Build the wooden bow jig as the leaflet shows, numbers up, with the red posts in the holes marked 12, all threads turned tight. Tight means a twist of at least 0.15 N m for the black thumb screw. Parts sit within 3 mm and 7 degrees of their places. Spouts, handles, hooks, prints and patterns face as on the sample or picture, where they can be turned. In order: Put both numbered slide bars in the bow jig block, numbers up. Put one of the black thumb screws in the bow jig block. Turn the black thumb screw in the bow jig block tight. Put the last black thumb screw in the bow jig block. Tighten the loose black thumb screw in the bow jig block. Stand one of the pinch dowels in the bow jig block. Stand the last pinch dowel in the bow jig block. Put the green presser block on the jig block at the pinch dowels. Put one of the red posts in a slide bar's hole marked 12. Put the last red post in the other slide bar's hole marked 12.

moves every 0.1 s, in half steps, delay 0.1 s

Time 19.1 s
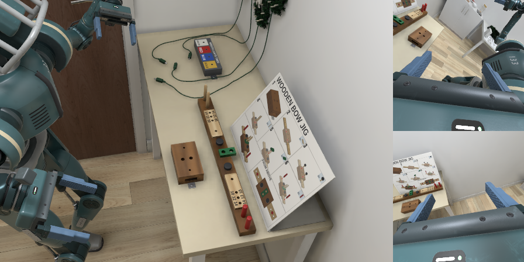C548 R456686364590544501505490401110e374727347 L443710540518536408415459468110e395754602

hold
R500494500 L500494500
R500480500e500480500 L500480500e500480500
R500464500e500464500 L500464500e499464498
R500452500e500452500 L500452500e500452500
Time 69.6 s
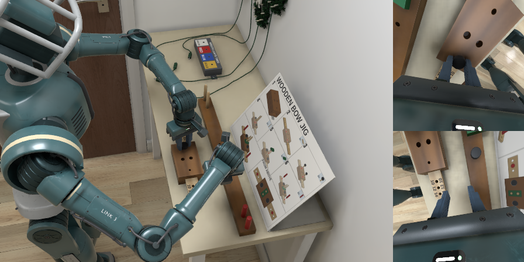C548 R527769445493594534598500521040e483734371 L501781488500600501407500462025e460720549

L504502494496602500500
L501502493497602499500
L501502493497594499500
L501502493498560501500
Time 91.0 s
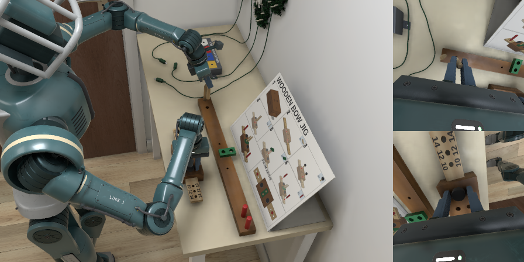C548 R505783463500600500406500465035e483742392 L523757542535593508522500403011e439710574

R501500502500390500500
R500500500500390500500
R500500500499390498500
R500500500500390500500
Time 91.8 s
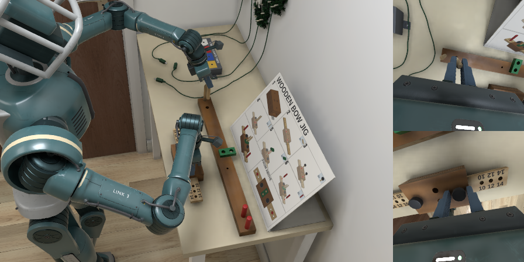C548 R506783463500600500539500408035e490730390 L523757542535593508522500403011e439710574

R500500500500390500500
R500498500500390500500
R500500500500390500500
R500500500500390500500
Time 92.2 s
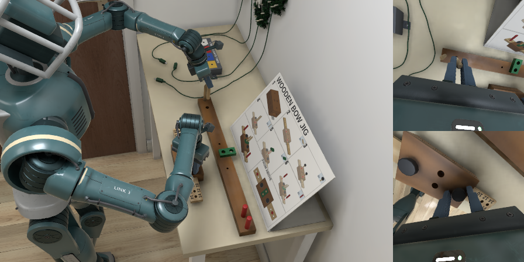C548 R505783463500600500594500465035e492725389 L523757542535593508522500403011e439710574

R500500500500390500500
R500500500500390500500
R500500500500392500500
R501500502500390500500
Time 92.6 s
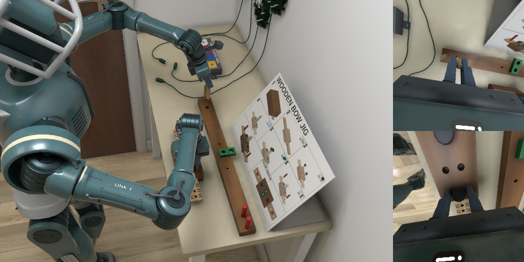C548 R505783463500600500590500543035e493721389 L523757542535593508522500403011e439710574

R500500500500390500500
R500500500500390500500
R500498500500390500500
R500500500499390498500
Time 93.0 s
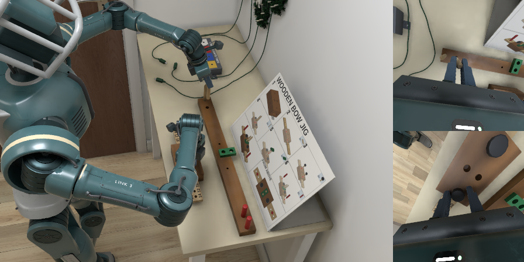C548 R506783463500600500531500595035e495718389 L523757542535593508522500403011e439710574

R499500503500390500500
R498500501498390501500
R500500500500390500500
R500500500500392500500
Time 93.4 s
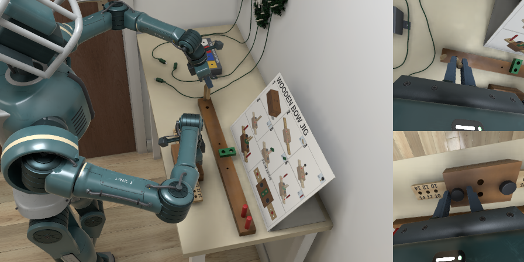C548 R505783463500600500444500583035e495714390 L523757542535593508522500403011e439710574

R502500499500398500500
R500500500500434500500
R500500500500476500500
hold
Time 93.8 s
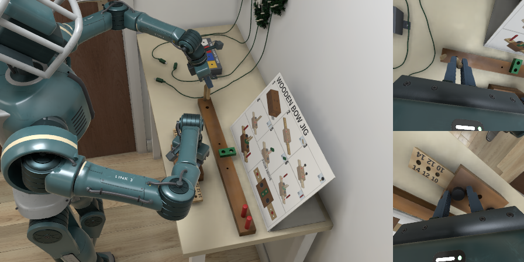C548 R505783463500600500412500547035e496713390 L523757542535593508522500403011e439710574

R500500500500500500465
hold
hold
hold
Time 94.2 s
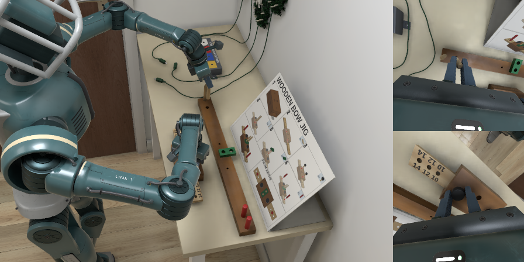C548 R506783463500600500411500546026e496713390 L523757542535593508522500403011e439710574

hold
hold
R498500501500546500500
R498500501500590500500
R498500501500608500500e496520500
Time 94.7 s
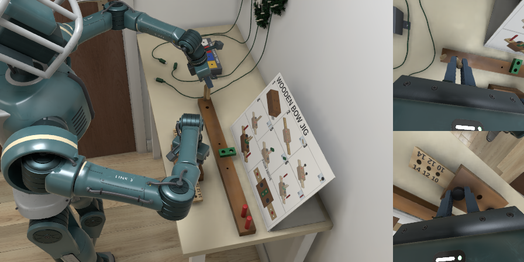C548 R506783463500600500424500565025e496714390 L524757542535593508522500403011e439710574

R498500501500610500500
R496500502500612500500
R496500502500612500500
R497500503500610500500
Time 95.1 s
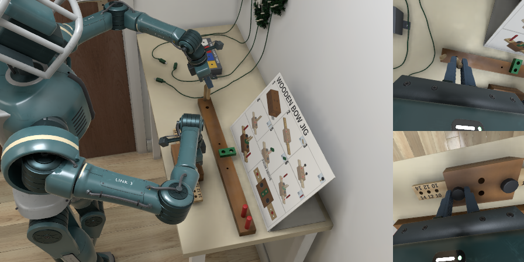C548 R506783463500600500494500600025e495718389 L524757542535593508522500403011e439710574

R497500503502610499500
R497500503502612499500
R497500503503612501500
R498500505503612501500
